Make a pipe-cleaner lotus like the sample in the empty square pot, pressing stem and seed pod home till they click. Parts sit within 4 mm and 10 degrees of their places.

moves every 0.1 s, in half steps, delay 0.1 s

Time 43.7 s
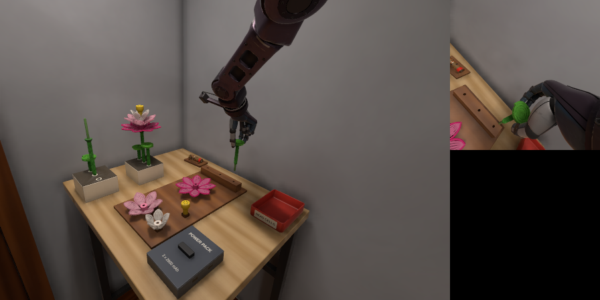C522 R515558405500600500558500582038t512514604i520564605m505564605r492534548l482534544e520474334

R471498494
R446496488
R421494483
R402494478
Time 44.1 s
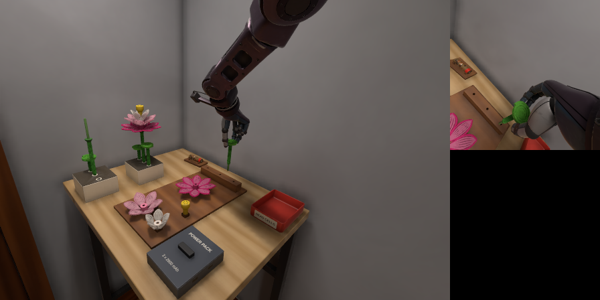C522 R505557403500600500558500582038t512514604i520564605m505564605r492534548l482534544e519475335

R391494476
R385494474e477512536
R387494474e470510545
R387492476t502512498i499493499r500501499l500501499
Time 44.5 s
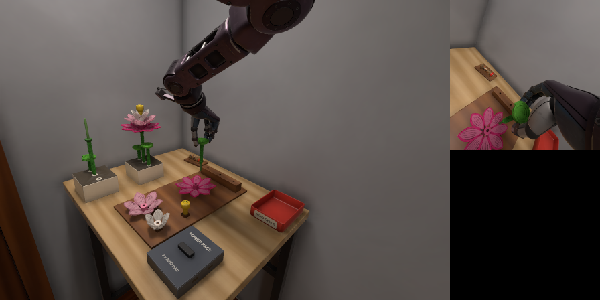C522 R483556398500600500558500582038t512514604i520564605m505564605r492534548l482534544e514478342

R387494476
R383494475498500502500e438496574
R383496475e408452604
R388492478r499501500e383428612
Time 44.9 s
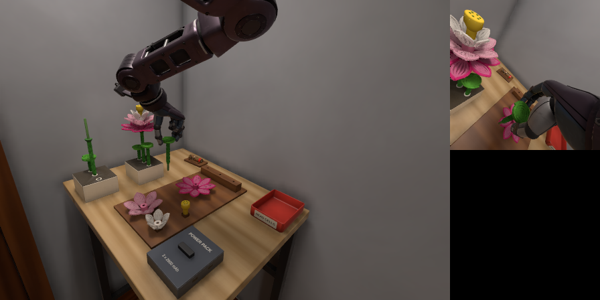C522 R459555393499600500557501582038t513514604i520564605m505564605r492535547l482535543e501476357

R392492478e365432599
R392492478e360446577
R392494479500500500500e367464556
R390498484e372484537
